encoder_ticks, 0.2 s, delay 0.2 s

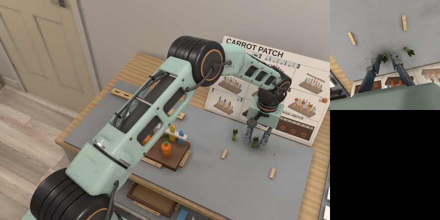R joints 12 67 -17 66 21 51 -32, 610 -225 48, -1 1 -100, 1 100 1, 33. Torso joints 440. Base. Camera -94 -262 912, 59 33 -73, 46 -89 -3
2184,2805,1851,2802,2284,2626,1684,33,440,0,0,2048

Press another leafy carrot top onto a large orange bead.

2187,2821,1856,2796,2286,2613,1683,33,440,0,0,2048
